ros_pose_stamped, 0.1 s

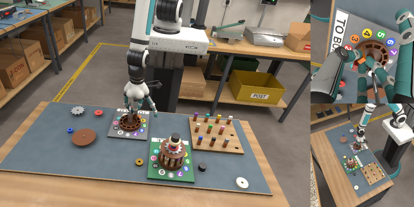R 433 -101 86, 0 0 -100, 84 -54 0, 10, tips 0 -13 146, 89 -29 145, 7 10 147, -8 11 146, -95 -31 143. Base. Camera 1102 -19 639, -80 0 -60, -6 99 8
pose: {position: {x: 0.4327, y: -0.1013, z: 0.0859}, orientation: {x: 0.878, y: 0.479, z: 0.001, w: 0.001}}
gripper: {position: 0.0100}
thumb: {thumb_x: 0.0000, thumb_y: -0.0134, thumb_z: 0.1465}
index: {index_x: 0.0893, index_y: -0.0292, index_z: 0.1450}
middle: {middle_x: 0.0072, middle_y: 0.0098, middle_z: 0.1471}
ring: {ring_x: -0.0080, ring_y: 0.0109, ring_z: 0.1459}
little: {little_x: -0.0952, little_y: -0.0307, little_z: 0.1431}
base: {forward: 0.0000, left: 0.0000, turn_left: 0.000}

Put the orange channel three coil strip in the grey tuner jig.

pose: {position: {x: 0.4327, y: -0.1016, z: 0.0864}, orientation: {x: 0.878, y: 0.479, z: 0.001, w: 0.001}}
gripper: {position: 0.0208}
thumb: {thumb_x: 0.0000, thumb_y: -0.0194, thumb_z: 0.1465}
index: {index_x: 0.0989, index_y: -0.0322, index_z: 0.1399}
middle: {middle_x: 0.0122, middle_y: 0.0163, middle_z: 0.1467}
ring: {ring_x: -0.0115, ring_y: 0.0159, ring_z: 0.1460}
little: {little_x: -0.1022, little_y: -0.0332, little_z: 0.1381}
base: {forward: 0.0000, left: 0.0001, turn_left: 0.000}
